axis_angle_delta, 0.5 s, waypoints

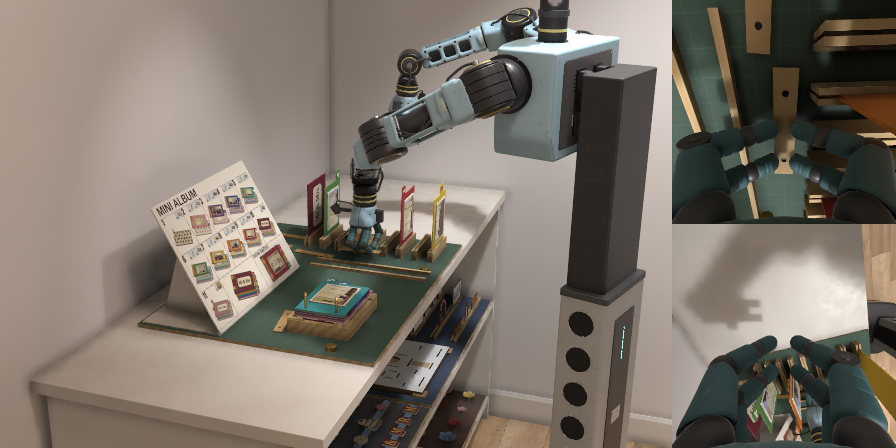R 596 -235 1070, 10 0 -100, -100 0 -10, 13, tips 19 -14 131, 19 14 131, -19 15 131, -19 -14 132. L 506 53 843, 0 -1 -100, 27 -96 1, 9, tips 19 13 109, 19 -12 109, -19 -13 109, -19 13 109. Base. Camera -828 1841 1669, 59 -74 -32, -78 -62 0

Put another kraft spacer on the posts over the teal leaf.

right position: 0.0 0.1 0.0; gripper: 1.3; thumb: 0.0 0.0 0.0; index: 0.0 0.0 0.0; middle: 0.0 0.0 0.0; ring: 0.0 0.0 0.0
left position: 1.2 7.2 7.7; rotation: -0.27 0.01 -0.96 23.5; gripper: 0.0; thumb: 0.0 -0.2 -0.1; index: 0.0 0.4 -0.2; middle: 0.0 0.4 -0.2; ring: 0.0 -0.4 -0.2
base: 0.0 0.0 0.0
